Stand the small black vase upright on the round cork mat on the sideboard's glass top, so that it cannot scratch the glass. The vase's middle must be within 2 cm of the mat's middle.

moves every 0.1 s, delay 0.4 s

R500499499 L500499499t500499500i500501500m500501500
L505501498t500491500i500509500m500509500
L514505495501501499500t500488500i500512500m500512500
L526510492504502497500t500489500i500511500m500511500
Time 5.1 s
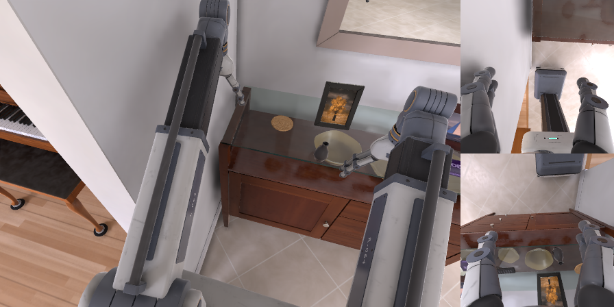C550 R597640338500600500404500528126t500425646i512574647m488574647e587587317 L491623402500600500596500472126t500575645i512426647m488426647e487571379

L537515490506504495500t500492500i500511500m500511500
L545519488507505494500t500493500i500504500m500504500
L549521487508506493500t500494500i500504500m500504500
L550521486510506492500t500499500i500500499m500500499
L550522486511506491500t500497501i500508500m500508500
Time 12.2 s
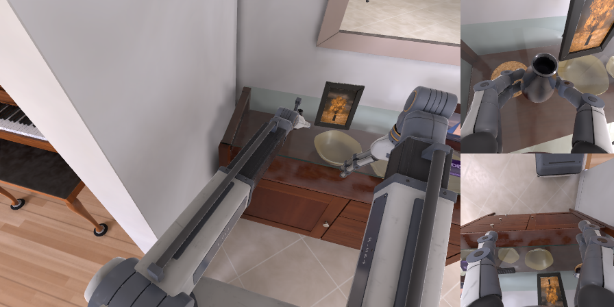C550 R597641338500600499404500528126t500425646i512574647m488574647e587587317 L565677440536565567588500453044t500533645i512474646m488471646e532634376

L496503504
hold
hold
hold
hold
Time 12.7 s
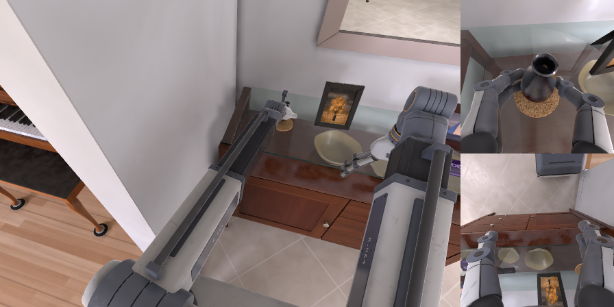C550 R597641338500600499404500528126t500425646i512574647m488574647e587587317 L559681450534565568590500456044t500533645i512474646m488471646e528638386

hold
L500498498
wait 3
L500502498499500499500
L500507497497500497500
L500510497497500497500
L499510498497500497500
L499508499
L499505499
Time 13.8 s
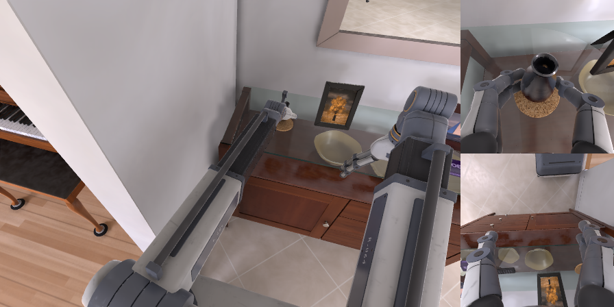C550 R597641338500600499404500528126t500425646i512574647m488574647e587587317 L560682449535565567590498456044t500533645i512474646m488471646e528639386

hold
hold
hold
Lt500493498i500504499m500506499
Lt500499500i500501500m500501500
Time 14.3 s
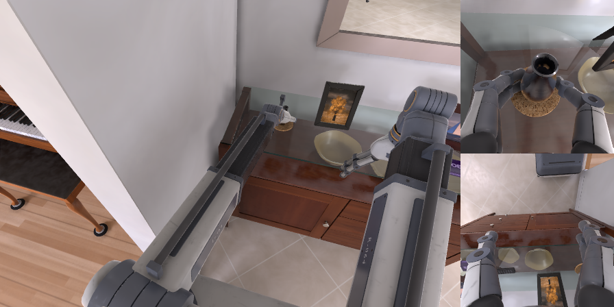C550 R597641338500600499404500528126t500425646i512574647m488574647e587587317 L560686449536566566590494456044t500533645i512474646m488471646e527642387

Lt500501500i500499500m500498500
Lt500503500i500497500m500497500
Lt500504500i500496500m500496500
L499498499t500508500i500488500m500492500
L497494496t500515500i500481500m500484500
L495489491t500515500i500480500m500482500
L492482484t500510500i500486500
L488475479t500504500
L485467474
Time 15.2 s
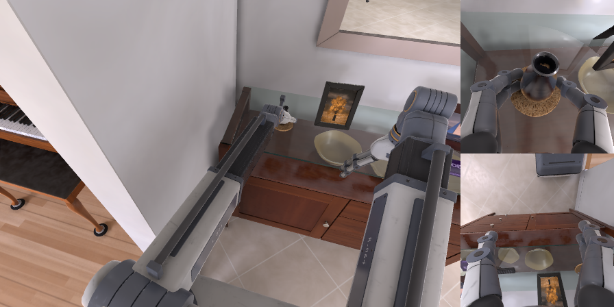C550 R597641338500600499404500528126t500425646i512574647m488574647e587587317 L559686449536566566590494456059t500541646i512465647m488464647e526641386

L484464472
L485464473
L487468477
L491474483
L494481488
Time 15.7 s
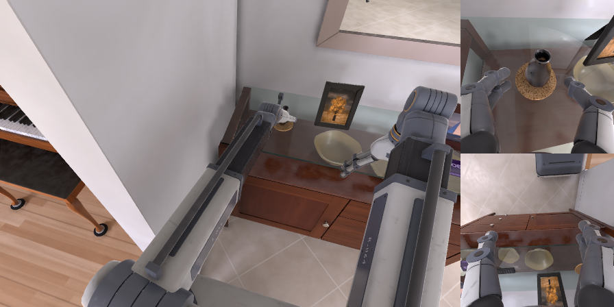C550 R597641338500600499404500528126t500425646i512574647m488574647e587587317 L554676439536566566590494456088t500553646i512449647m488449647e521631375

L497490493
L498496497
hold
hold
hold
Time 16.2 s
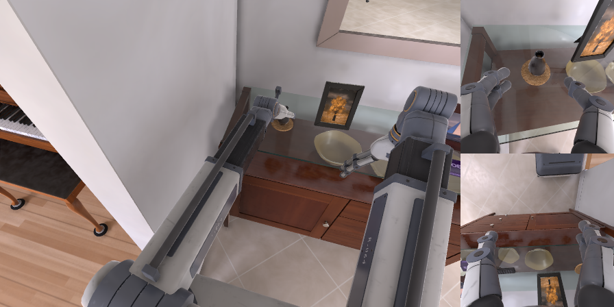C551 R597638343500600499404500527126t500425646i512574647m488574647e587584322 L549660435536566566590494457088t500553646i512448647m488448647e516619372

hold
hold
hold
hold
hold
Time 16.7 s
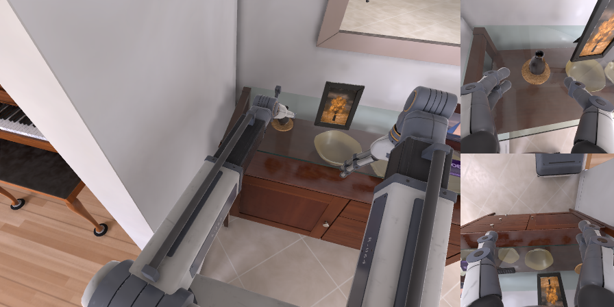C550 R597641338500600499404500528126t500425646i512574647m488574647e587587317 L549663430536566566590494456088t500553646i512448647m488448647e516621368

hold
hold
hold
hold
hold
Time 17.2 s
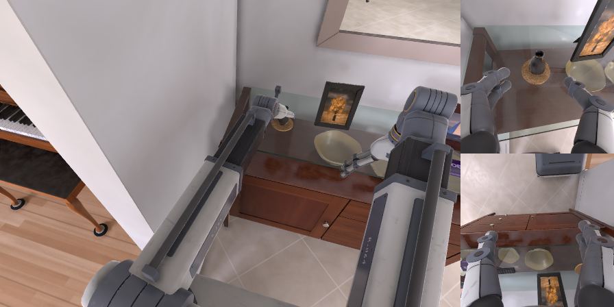C550 R597641338500600499404500528126t500425646i512574647m488574647e587587317 L549663430536566566590494456088t500553646i512448647m488448647e516621368

done
